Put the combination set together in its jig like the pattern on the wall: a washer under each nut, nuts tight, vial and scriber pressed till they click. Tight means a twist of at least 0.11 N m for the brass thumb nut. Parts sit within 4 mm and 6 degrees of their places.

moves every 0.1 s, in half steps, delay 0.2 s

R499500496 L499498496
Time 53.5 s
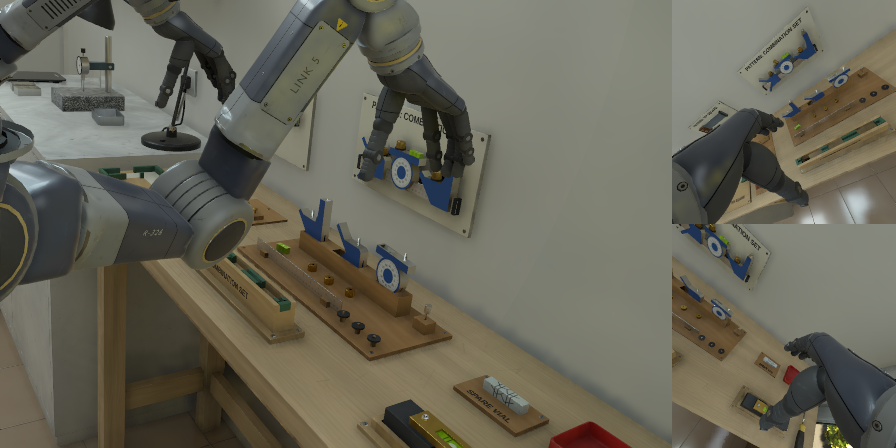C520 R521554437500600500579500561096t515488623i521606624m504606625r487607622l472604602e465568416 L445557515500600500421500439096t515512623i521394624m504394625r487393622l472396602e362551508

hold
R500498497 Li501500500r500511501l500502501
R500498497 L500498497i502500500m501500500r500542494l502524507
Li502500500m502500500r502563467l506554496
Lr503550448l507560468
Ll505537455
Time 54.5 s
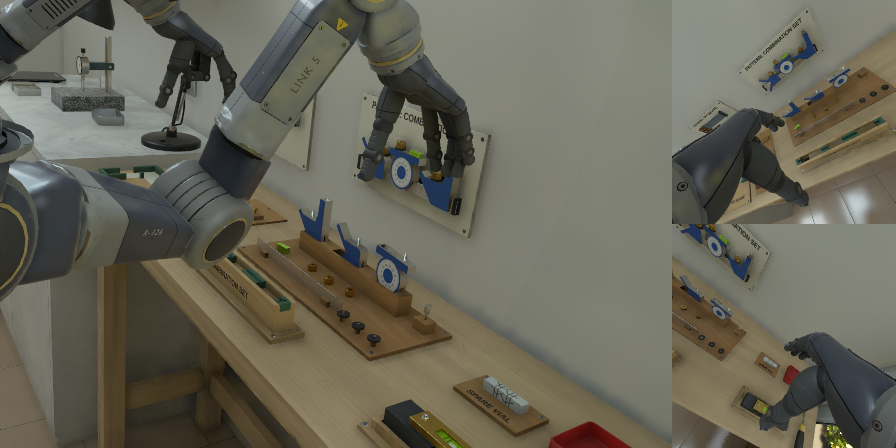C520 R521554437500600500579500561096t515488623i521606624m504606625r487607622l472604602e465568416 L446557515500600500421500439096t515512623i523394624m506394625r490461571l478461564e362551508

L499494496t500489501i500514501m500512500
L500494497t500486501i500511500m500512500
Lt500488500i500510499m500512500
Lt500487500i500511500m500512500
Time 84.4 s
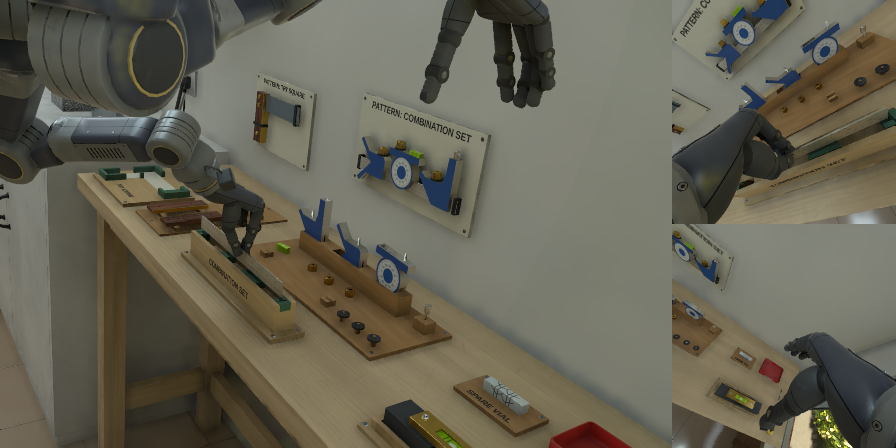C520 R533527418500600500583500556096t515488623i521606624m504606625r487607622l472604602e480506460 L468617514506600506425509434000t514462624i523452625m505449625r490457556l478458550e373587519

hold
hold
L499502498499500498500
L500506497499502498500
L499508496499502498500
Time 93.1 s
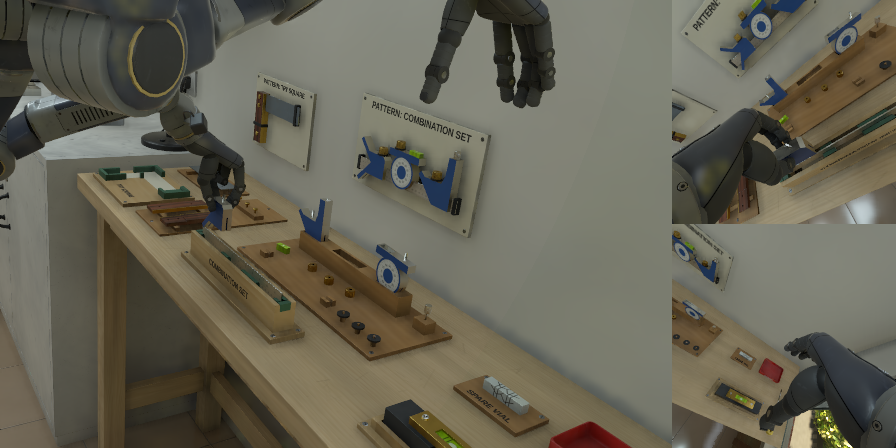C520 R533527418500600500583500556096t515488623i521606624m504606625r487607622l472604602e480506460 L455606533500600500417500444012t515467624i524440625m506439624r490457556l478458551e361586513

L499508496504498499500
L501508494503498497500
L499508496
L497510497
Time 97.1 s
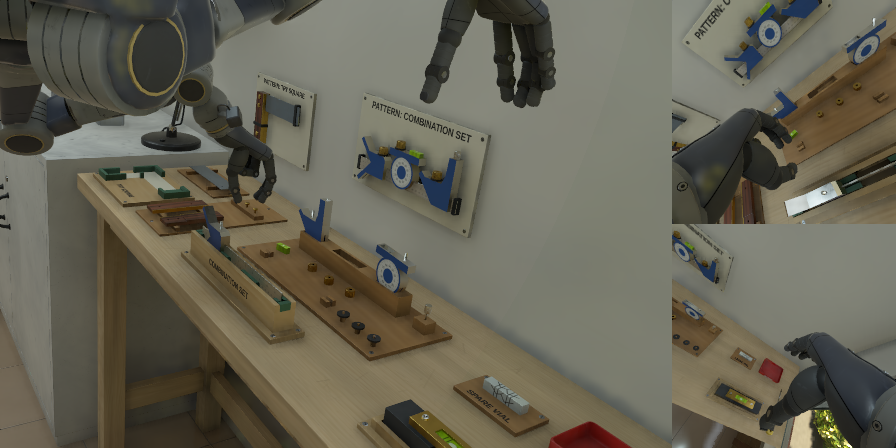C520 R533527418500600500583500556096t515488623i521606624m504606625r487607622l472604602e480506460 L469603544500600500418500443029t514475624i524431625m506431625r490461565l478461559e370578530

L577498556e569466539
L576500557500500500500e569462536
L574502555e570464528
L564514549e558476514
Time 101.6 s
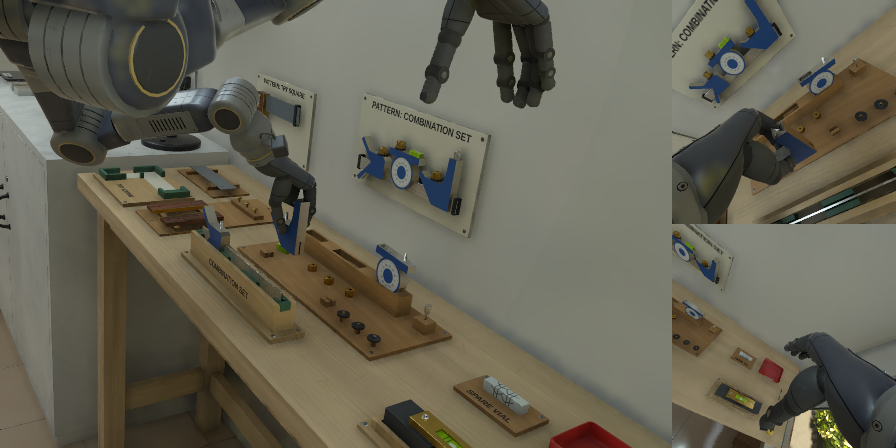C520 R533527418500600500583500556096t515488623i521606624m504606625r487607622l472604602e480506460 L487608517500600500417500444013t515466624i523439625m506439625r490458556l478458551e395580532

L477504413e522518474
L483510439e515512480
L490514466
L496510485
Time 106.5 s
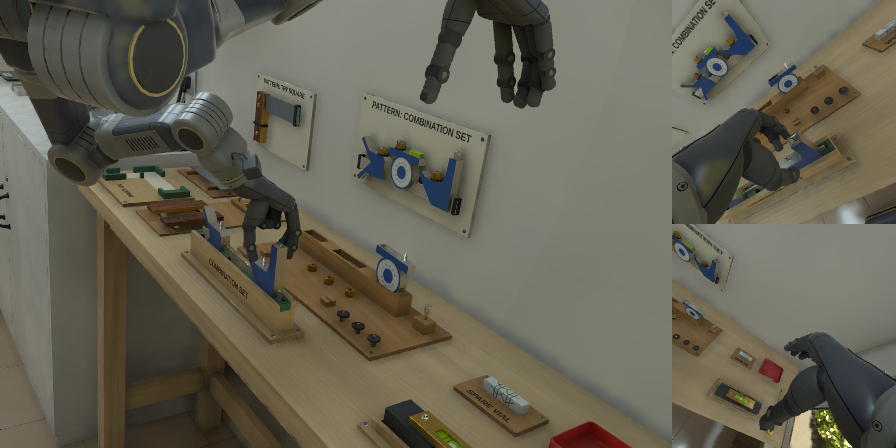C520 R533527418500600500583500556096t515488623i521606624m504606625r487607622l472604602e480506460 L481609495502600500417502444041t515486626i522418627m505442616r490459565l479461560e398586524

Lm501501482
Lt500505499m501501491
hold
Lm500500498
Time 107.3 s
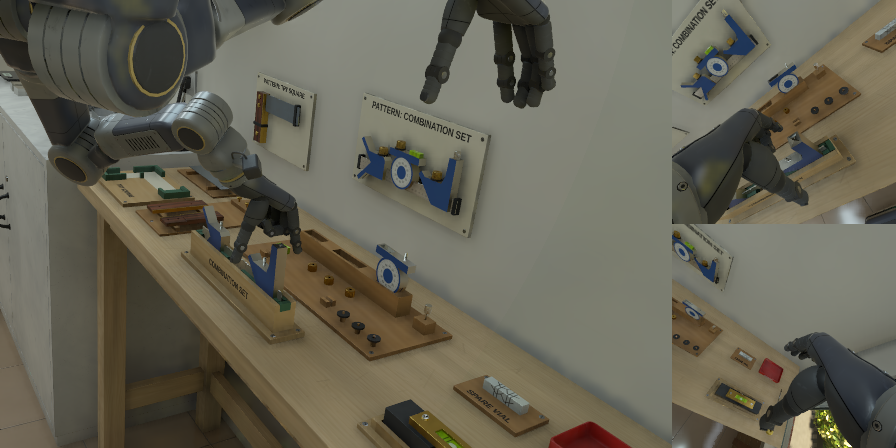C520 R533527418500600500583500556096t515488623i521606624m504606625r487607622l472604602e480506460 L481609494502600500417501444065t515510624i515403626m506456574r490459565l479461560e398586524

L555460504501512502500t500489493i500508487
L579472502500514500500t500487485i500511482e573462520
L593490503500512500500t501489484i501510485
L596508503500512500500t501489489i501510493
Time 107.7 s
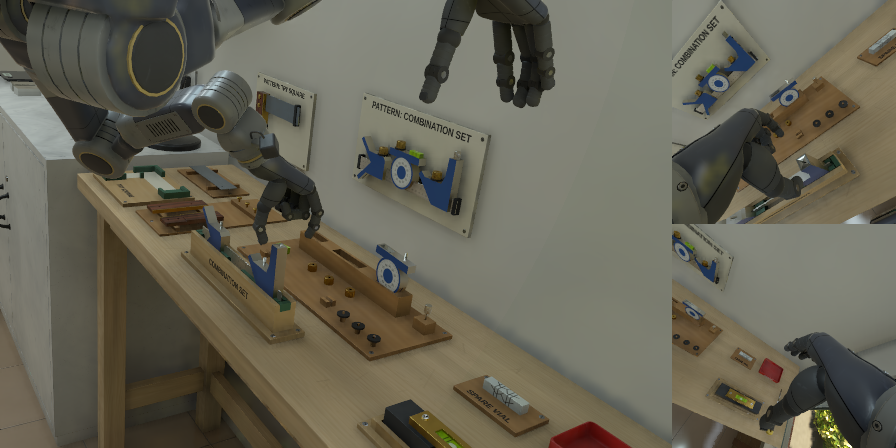C520 R533527418500600500583500556096t515488623i521606624m504606625r487607622l472604602e480506460 L490601495501600500414501450041t515492620i516417619m506456574r490459565l479461560e407582526

L589524504500514500500t501494497i500499500
L565552503502514499500t500495498i501505499m500500499l500500499
L539578504502514499500t500498499i501504500m500501500l501500500e501506492
L516590500502512499500t500497499m500500501e484516493
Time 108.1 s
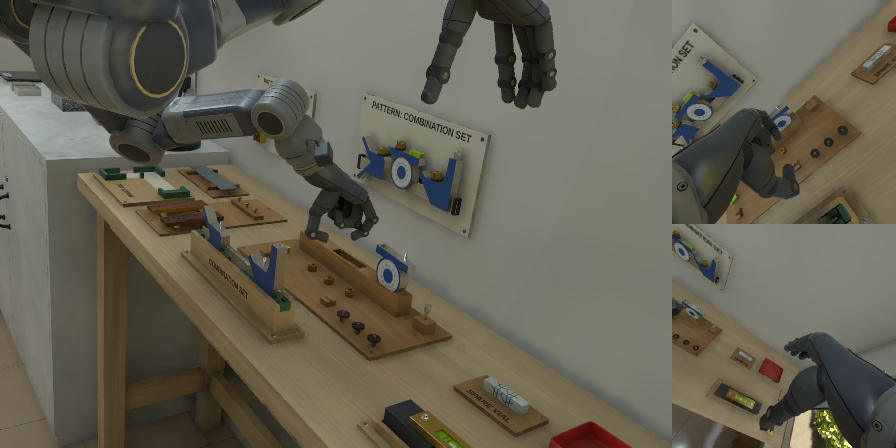C520 R533527418500600500583500556096t515488623i521606624m504606625r487607622l472604602e480506460 L510604496500600500409500459025t517480607i516425608m506456574r490459565l479461560e421575527

L501586502500510497500m500500501
L496568501499506498500i500501500
L496544501500502500500i500501500
L497520500t501496499i501507498m500500498r500500499l500500499
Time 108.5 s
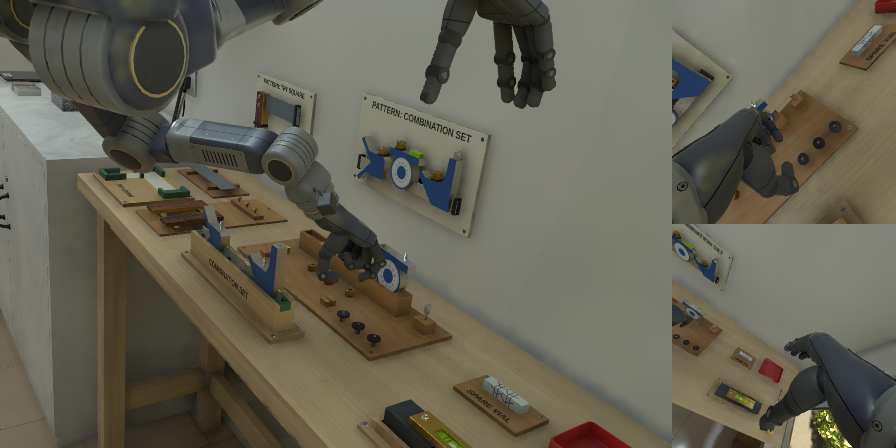C520 R533527418500600500583500556096t515488623i521606624m504606625r487607622l472604602e480506460 L513622496500600500406500466019t517477606i517430608m506456575r490459566l479461559e419578525

Lt501499500i499500500m500500499r500500501l499500500
L499500498i499498500
Lm500500501r500500501l500500501
L497500500i500499500
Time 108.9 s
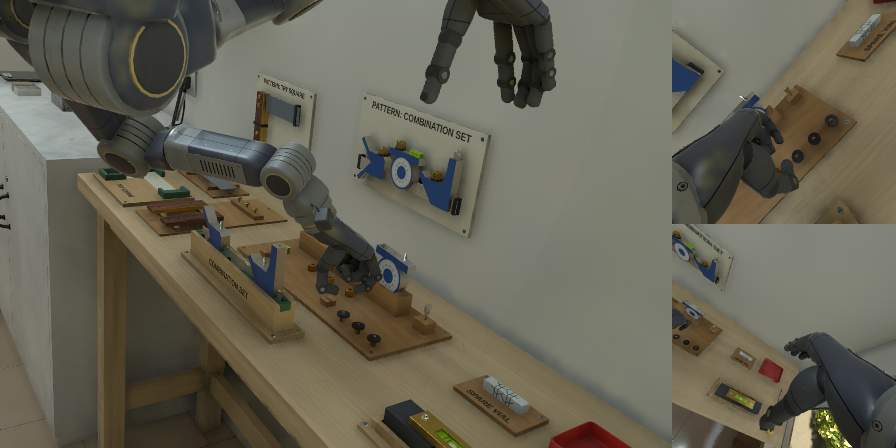C520 R533527418500600500583500556096t515488623i521606624m504606625r487607622l472604602e480506460 L513626496500600500406500467015t517475606i517433607m506456574r490460566l479461559e418580523

L497508500t499500500
L499520498
L499530498
L499534498
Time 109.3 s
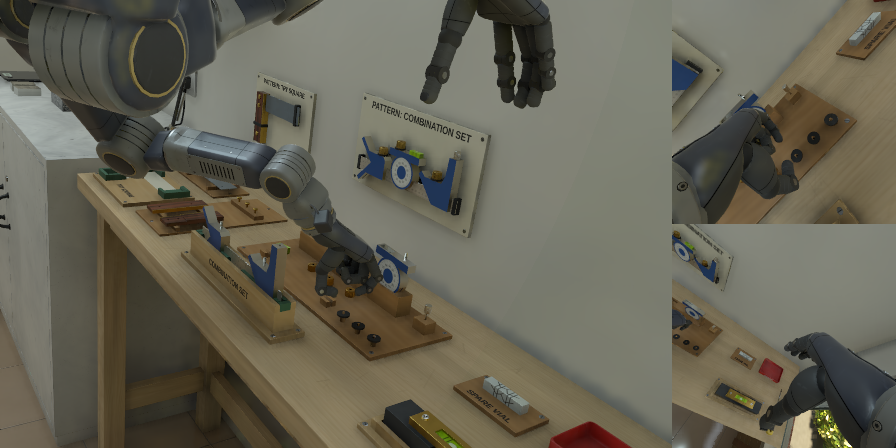C520 R533527418500600500583500556096t515488623i521606624m504606625r487607622l472604602e480506460 L513628496500600500406500467017t517475606i517430608m506457574r490459566l479461560e417580523

L497530500
L497522500
L498512501
Le504496505
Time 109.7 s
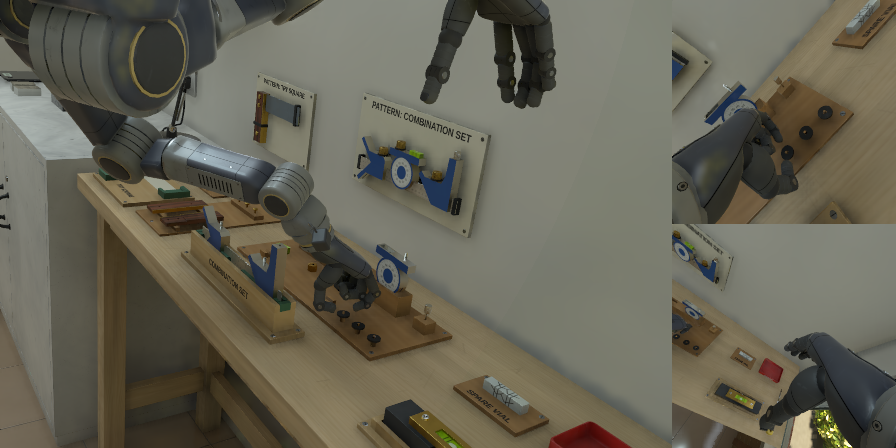C520 R533527418500600500583500556096t515488623i521606624m504606625r487607622l472604602e480506460 L513635496500600500406500467017t517475606i517430608m506456574r490459566l479461560e417582521

hold
hold
Lt501496500i501504500
Lt501495500i501505500
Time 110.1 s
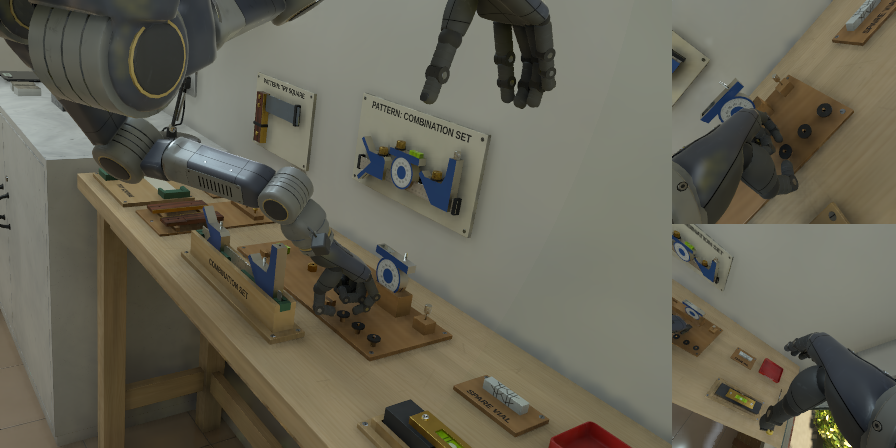C520 R533527418500600500583500556096t515488623i521606624m504606625r487607622l472604602e480506460 L513636496500600500406500467017t517475606i517430608m506456574r490459566l479461560e417582522

Li500505500
Li500505500
Lt500499500i500504500
Lt500498500
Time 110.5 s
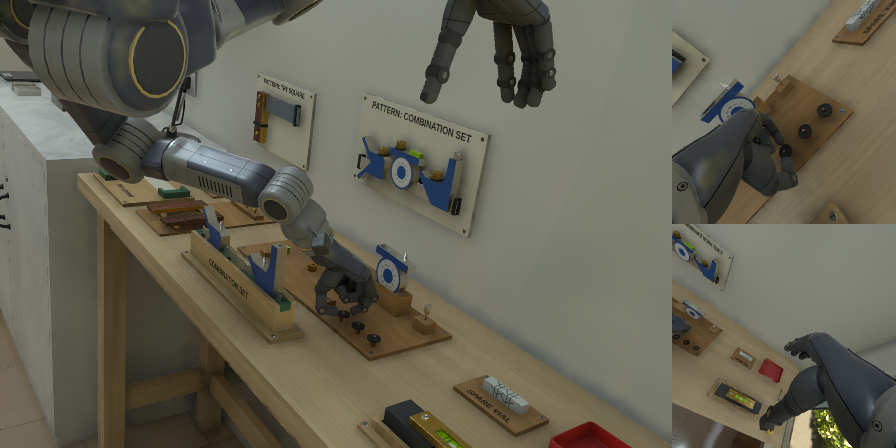C520 R533527418500600500583500556096t515488623i521606624m504606625r487607622l472604602e480506460 L513636496500600500406500467010t518471606i518436608m506457574r490460566l479461560e417582522

Lt500497500
Lt500501500
Lt500499499i501503499m500500498r500500498l500500498
Lt500498498i501504498m500500497r500500497l501500497
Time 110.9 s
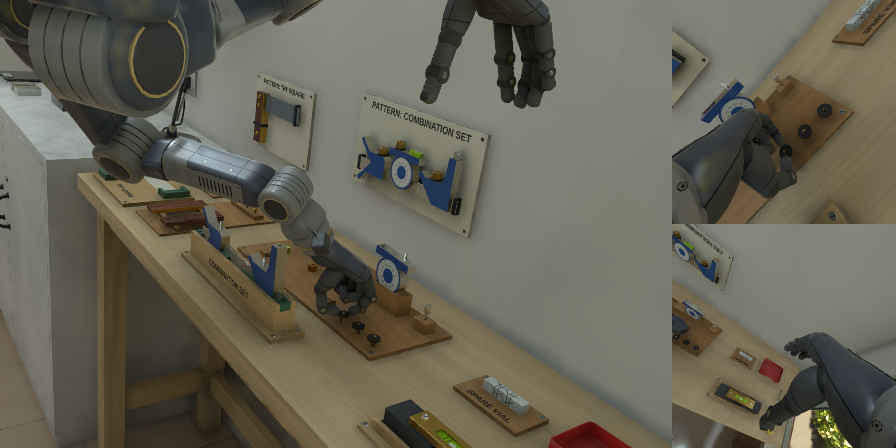C520 R533527418500600500583500556096t515488623i521606624m504606625r487607622l472604602e480506460 L513636496500600500406500467007t518469607i518438608m506457574r490459566l479461560e417582522

L499496498t500496498i500504498m500500497
L499486498i500505498m500500497r500500497l501499497
L497470500i501505498m500500497r500500497
L491452502m500500497l500500498
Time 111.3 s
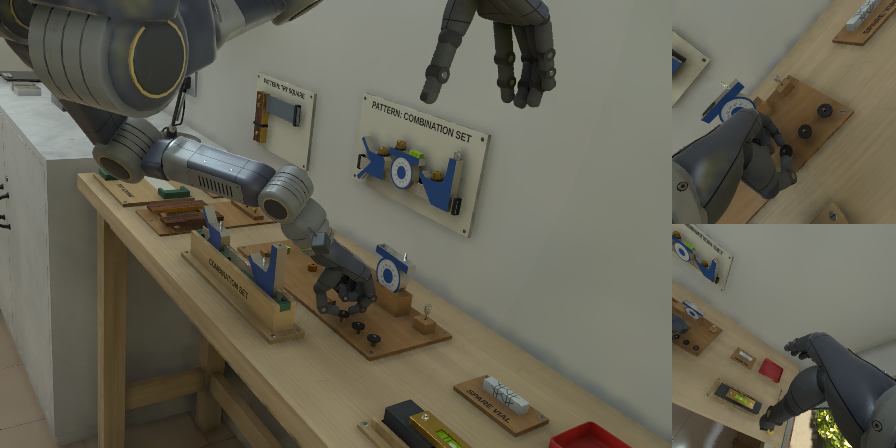C520 R533527418500600500583500556096t515488623i521606624m504606625r487607622l472604602e480506460 L513635496500600500406500467007t518469606i518438608m506456571r490460564l479461557e417582522

L482438507500496500500m500500497r500500497l500500498
L473420515500494500500e491486523
L462410523500492500500m500500497r500499498l500499498e485484528
L443424534500490500500e464494525
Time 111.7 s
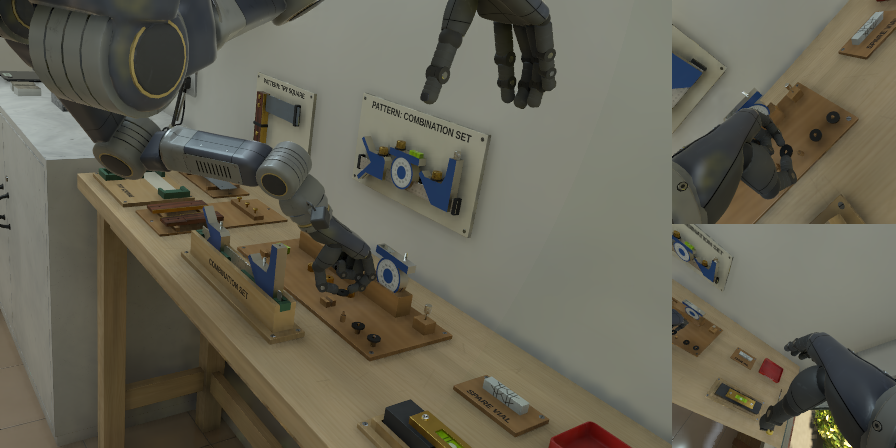C520 R533527418500600500583500556096t515488623i521606624m504606625r487607622l472604602e480506460 L511624498500600500406500465007t518469606i518438608m506456567r490460560l479460554e416581523

L426446546500488500500e443506519
L414470553498488501500m500499499r499499499l500499499e422514510
L407490557500488503500e408520498
L405500558501490502500e401520491
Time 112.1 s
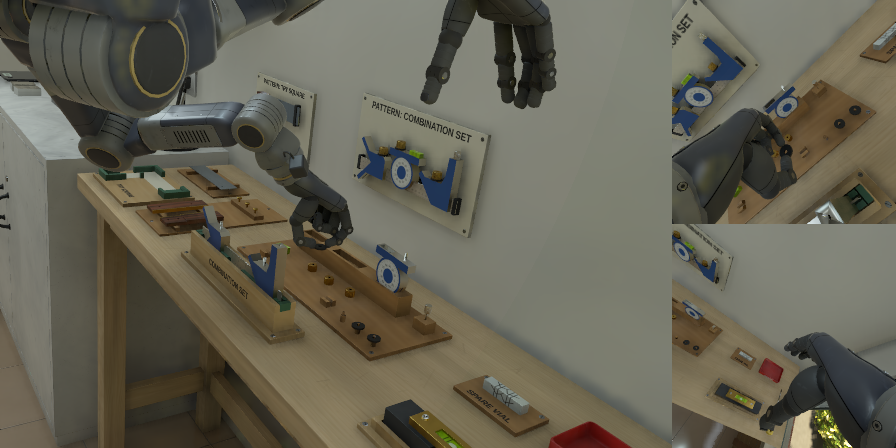C520 R533527418500600500583500556096t515488623i521606624m504606625r487607622l472604602e480506460 L498609506501600500409501458007t518469606i518438608m506456565r491459559l479460553e408580529

L407500557500490500500e399516485
L408500558500490500500e400508479
L409502557500490503500e401500478
L410502554500490503500e407492478
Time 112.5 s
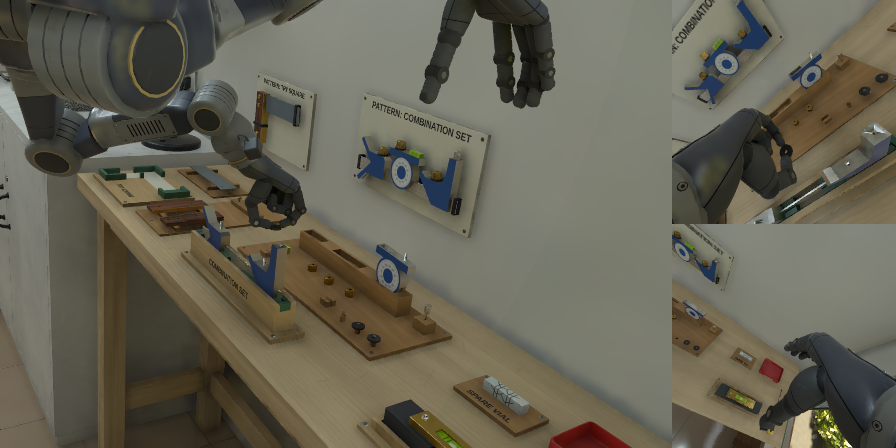C520 R533527418500600500583500556096t515488623i521606624m504606625r487607622l472604602e480506460 L478609519501600500413501451007t518469606i518438608m506455564r490458558l478459552e386584527

L417500550501490502500e412484479
L437500537
L459500523498498501500
L479500512498498501500
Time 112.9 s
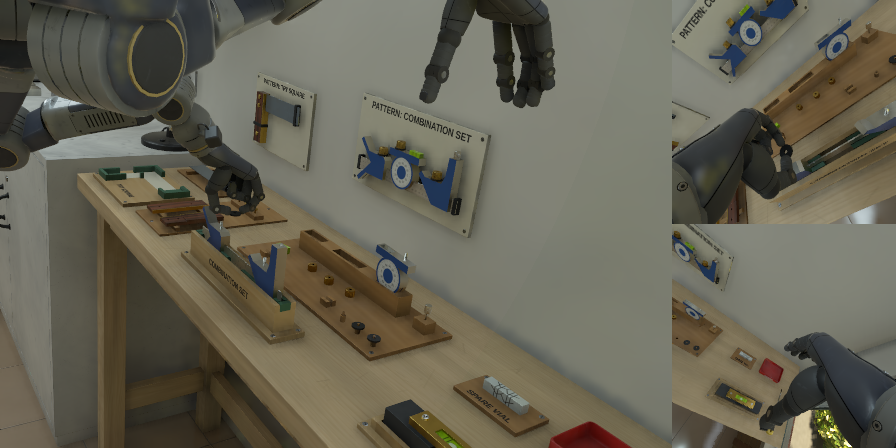C520 R533527418500600500583500556096t515488623i521606624m504606625r487607622l472604602e480506460 L460609530501600501417501445007t518469606i518438608m506455564r490458558l478459552e365583521

hold
hold
hold
hold
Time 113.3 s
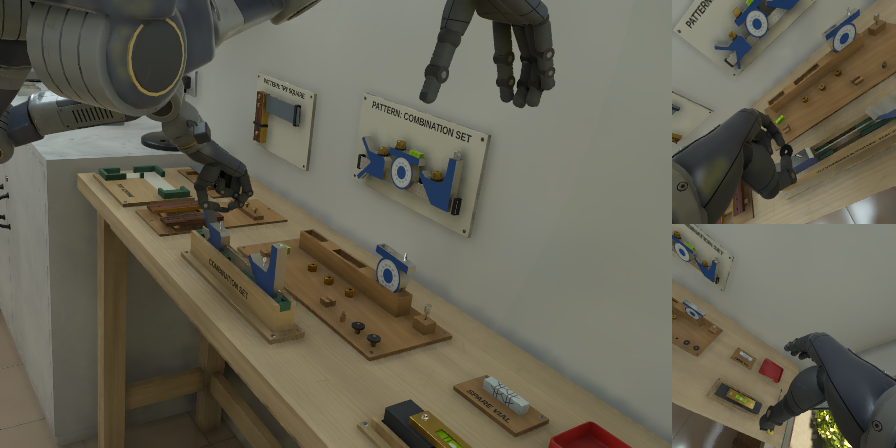C520 R533527418500600500583500556096t515488623i521606624m504606625r487607622l472604602e480506460 L456609533500600500417500444007t518469606i518438608m506455564r490458558l478459552e359581520

L498502494
L498506494
L498510494
L496510493
L498508491
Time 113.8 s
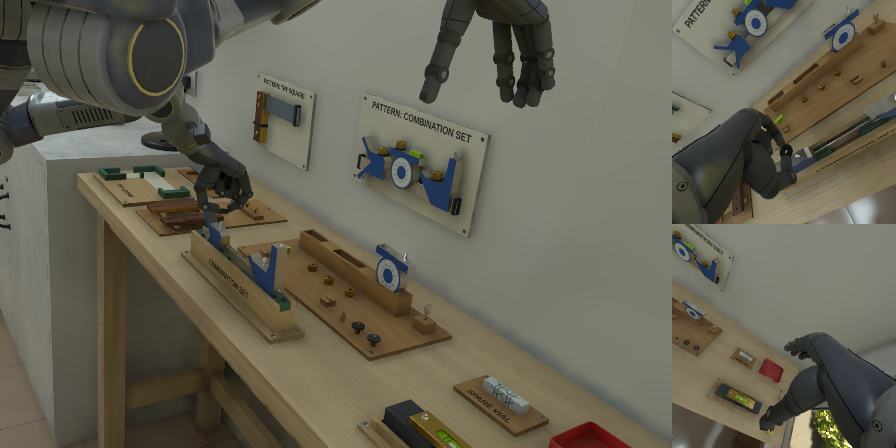C520 R533527418500600500583500556096t515488623i521606624m504606625r487607622l472604602e480506460 L456610532500600500417500444007t518469606i518438608m506455564r490458558l478459552e359581519

L499508493
L499510498
L499512498
L499510498
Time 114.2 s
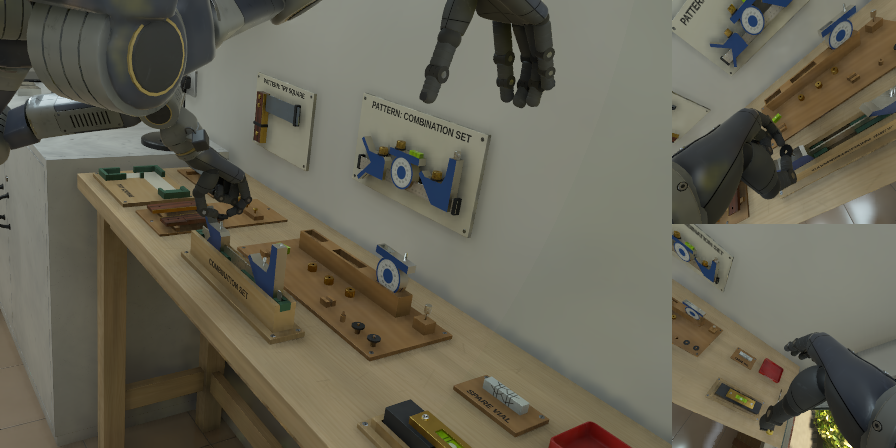C520 R533527418500600500583500556096t515488623i521606624m504606625r487607622l472604602e480506460 L456612531500600500417500444007t518469606i518438608m506455564r490458558l478459552e358581518

L499510498
L499510498
L497510497
L499510498
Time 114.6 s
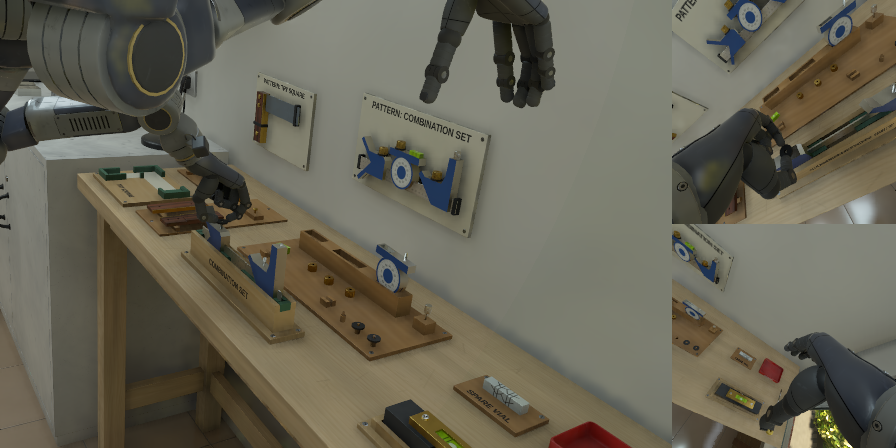C520 R533527418500600500583500556096t515488623i521606624m504606625r487607622l472604602e480506460 L456615531500600500417500444007t518469606i518438608m506455564r490458558l478459552e357581517

L499506498
hold
hold
Lt500498499
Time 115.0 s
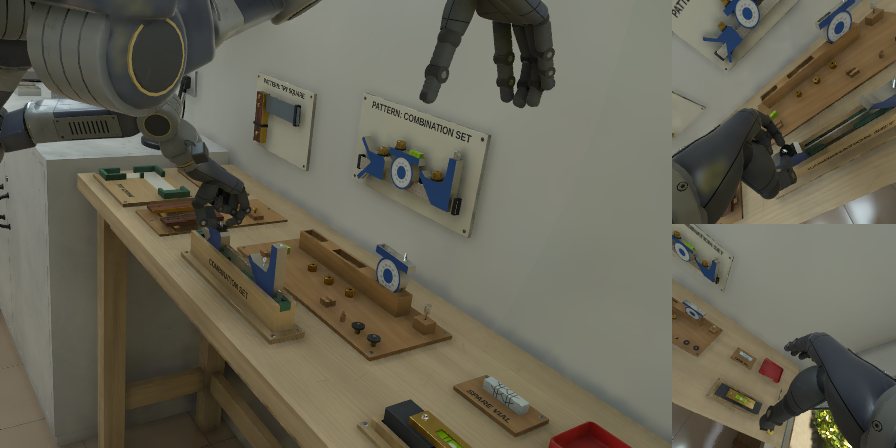C520 R533527418500600500583500556096t515488623i521606624m504606625r487607622l472604602e480506460 L456617531500600500417500444007t518469606i518438608m506455564r490458558l478459552e357581517

L499498498t500499499i500502499
L499496498t500501500i500499500
L499494498t500502500i500498500
L499484498t500504500i500497500
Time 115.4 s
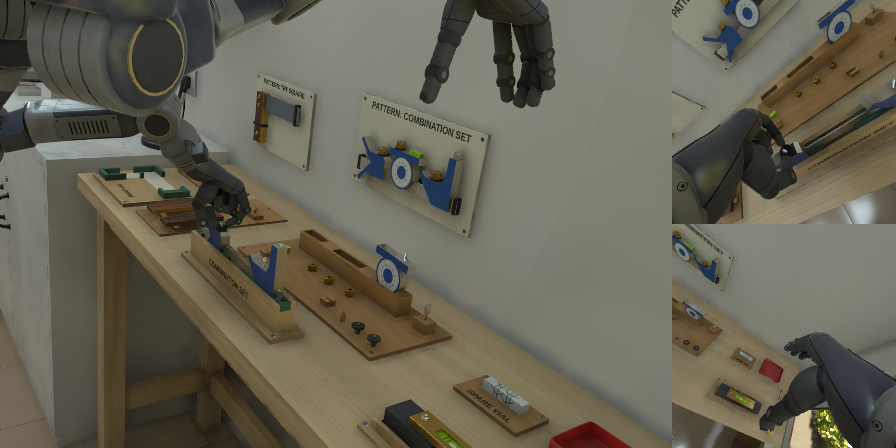C520 R533527418500600500583500556096t515488623i521606624m504606625r487607622l472604602e480506460 L456617531500600500417500444007t518469607i518438608m506455564r490458558l478459552e357581517

L502472496t499506500i499493500m500501504r500500502l500501502
L514460486m500500506l500500503
L531456474m500501507r501503504l500501503
L555462460m500500505r500503504
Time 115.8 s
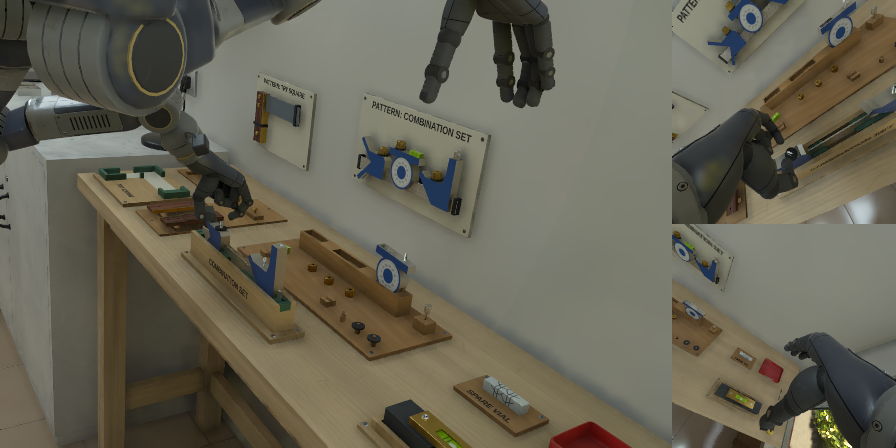C520 R533527418500600500583500556096t515488623i521606624m504606625r487607622l472604602e480506460 L456613531500600500417500444015t517474606i517433608m506456567r490458559l478459553e358581518

L575470446m500500504r500502503l501502503
L584484438r500500502l501502503e614512525
L587494436e611500525
L587498436r500499501l500500502e611492518
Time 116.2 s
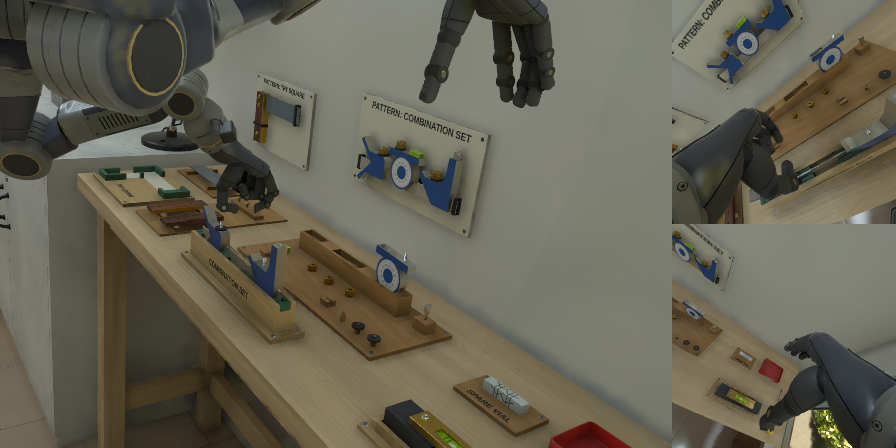C520 R533527418500600500583500556096t515488623i521606624m504606625r487607622l472604602e480506460 L470605522500600499417500444017t517476606i517431608m506456573r490461563l479461557e374585522

L586498434r500499501e610486510
L587500433r500499501e608480504
L586500434r500500502e607474497
L587502436r500500501e602472488
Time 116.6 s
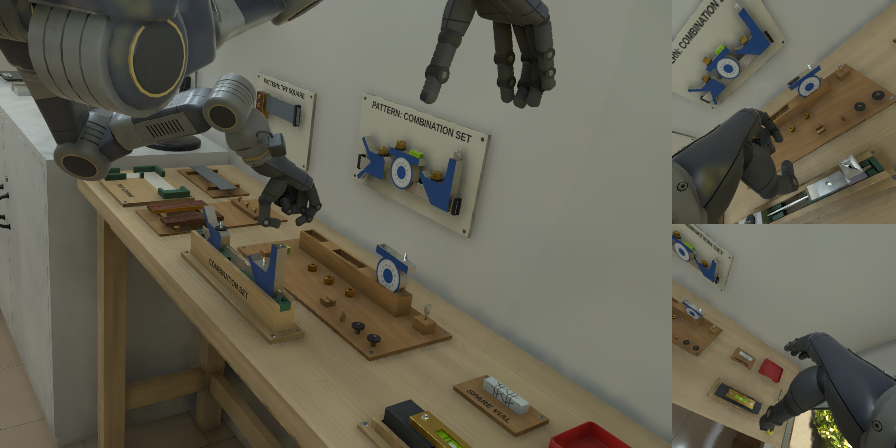C520 R533527418500600500583500556096t515488623i521606624m504606625r487607622l472604602e480506460 L489605509499600500418499443017t517476606i517430608m506456574r490460565l479461559e398584526

L585508437e593472478
L577528442e574480470
L564554449e554490465
L551572461
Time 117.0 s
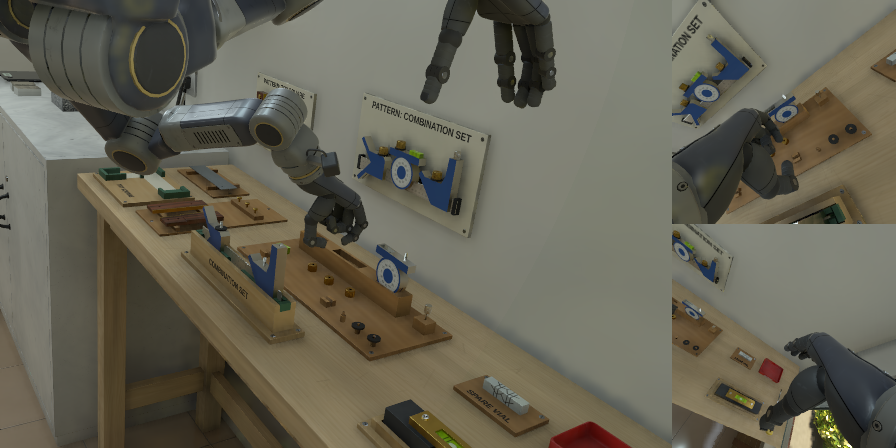C520 R533527418500600500583500556096t515488623i521606624m504606625r487607622l472604602e480506460 L508607496499600500418499443017t517476606i517430608m506456574r490460566l479461559e421578523

L537578472
L520566483
L508546491
L502524496
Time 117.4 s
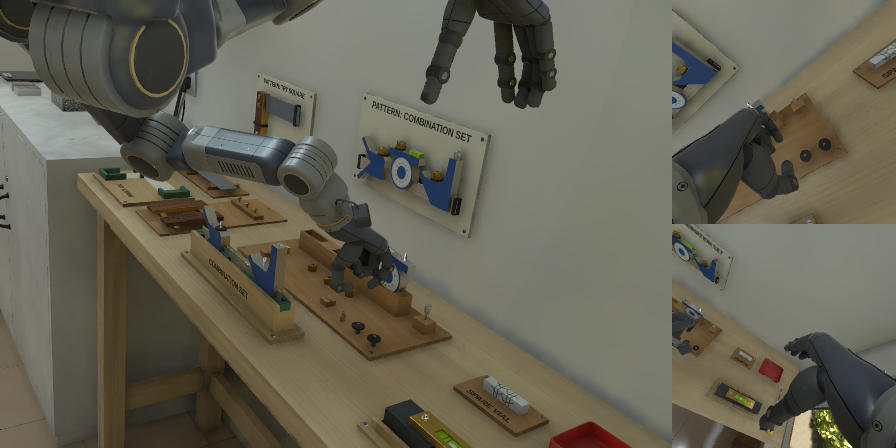C520 R533527418500600500583500556096t515488623i521606624m504606625r487607622l472604602e480505460 L518622488499600500418499443017t517476606i517430608m506456574r490460566l479461559e430577516

hold
hold
hold
hold
L497508500
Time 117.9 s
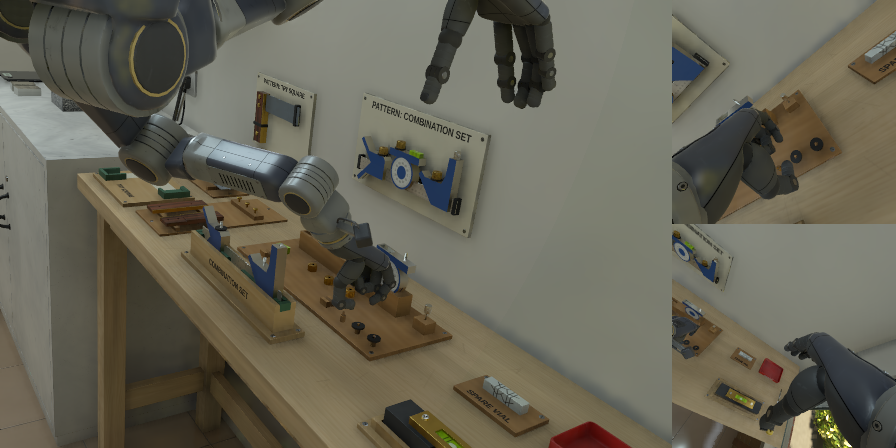C520 R533527418500600500583500556096t515488623i521606624m504606625r487607622l472604602e480505460 L519626487500600500417500444017t517476606i517430608m506456574r490460566l479461559e430579514

L497520500
L496530501
L497534503
L497530503e502502499
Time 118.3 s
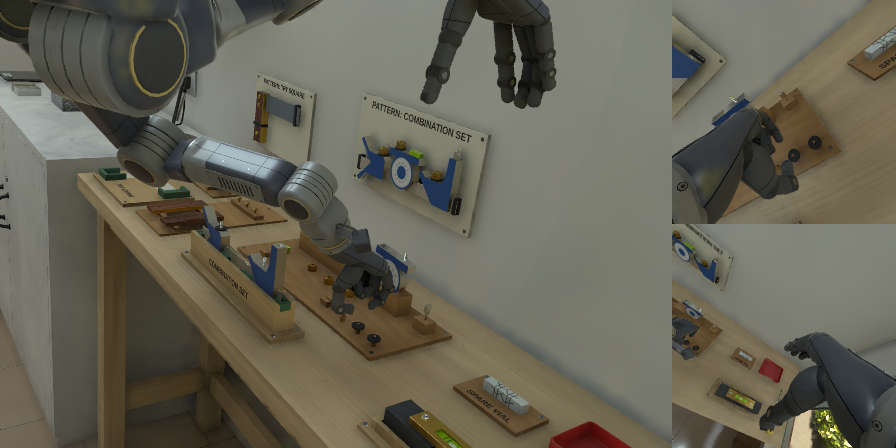C520 R533527418500600500583500556096t515488623i521606624m504606625r487607622l472604602e480505460 L519629487500600500417500444017t517476606i517430608m506456574r490460566l479461559e429579513

L497522500
L498510501
L497504500
hold
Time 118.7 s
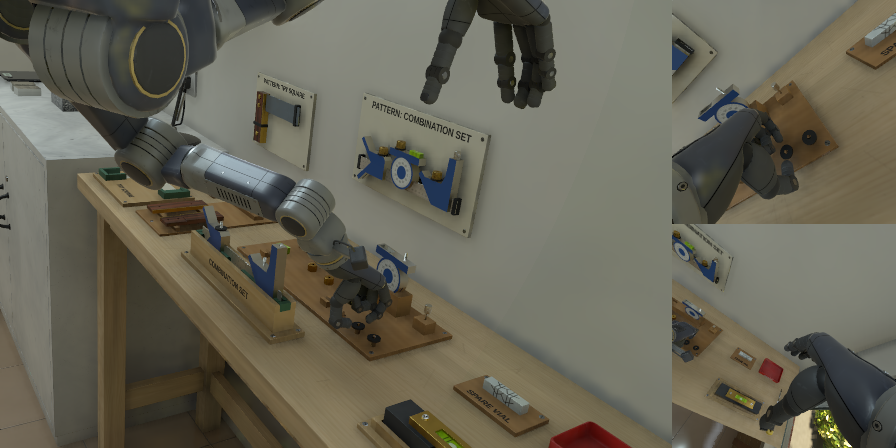C520 R533527418500600500583500556096t515488623i521606624m504606625r487607622l472604602e480506460 L519635488500600500417500444017t517476606i517430608m506456574r490460566l479461559e428580513

hold
Lt500496500i500505500
Lt501495500
Li501505500
Li501505500
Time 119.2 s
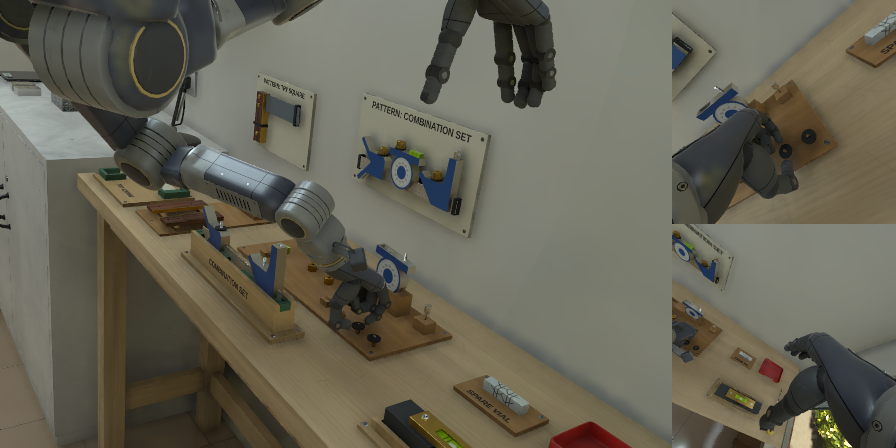C520 R533527418500600500583500556096t515488623i521606624m504606625r487607622l472604602e480506460 L519636488500600500417500444014t517474606i517433608m506456574r490460566l479461559e428580513

Lt500499500
Lt500498500
Lt500497500
Lt500500499i500502499
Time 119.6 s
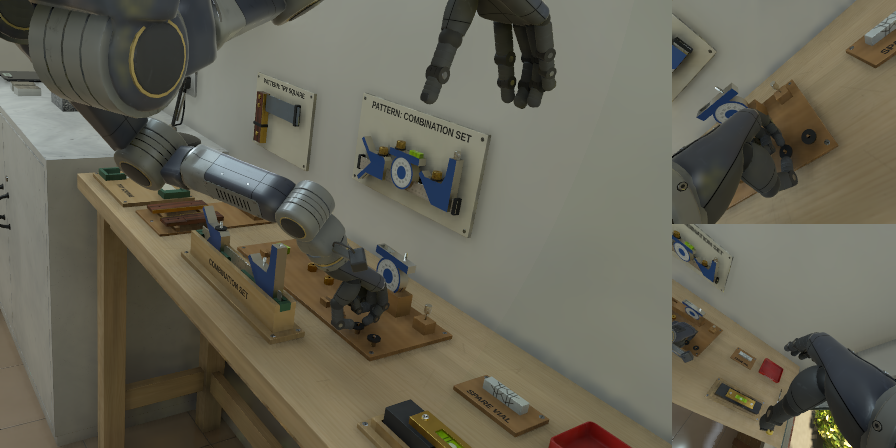C520 R533527418500600500583500556096t515488623i521606624m504606625r487607622l472604602e480506460 L519636488500600500417500444009t518471607i518438608m506456574r490460566l479461559e428580513

Lt500498499i500505498m500500498r500499498l500499499
Lt500498498m500500497r500500497l501500497
L499498498t500496499i501505498m500500497r500500497l501500497
L499486498t500496498m500500497r500500497l501500497
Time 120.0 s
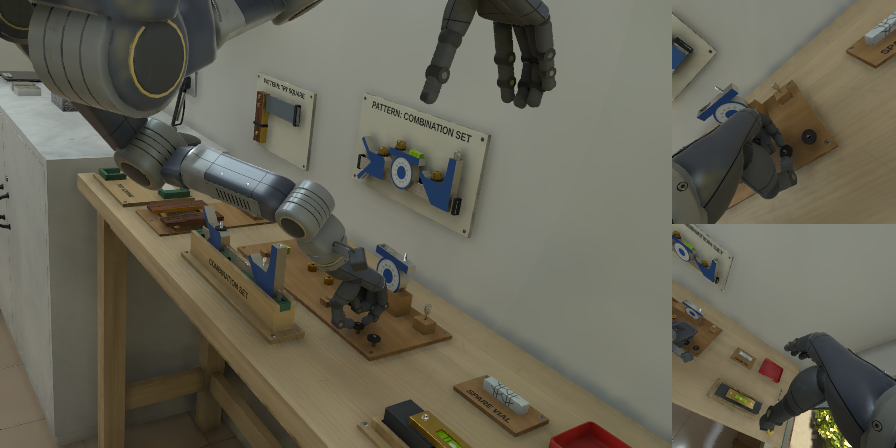C520 R533527418500600500583500556096t515488623i521606624m504606625r487607622l472604602e480506460 L519636488500600500417500444008t518470607i518439608m506456573r490460565l479461559e428580513

L497470500m500500497r500500497
L494452499m500500497r500500497l500500498
L491436502m500500497r500500497l500499498
L487418503e508482519
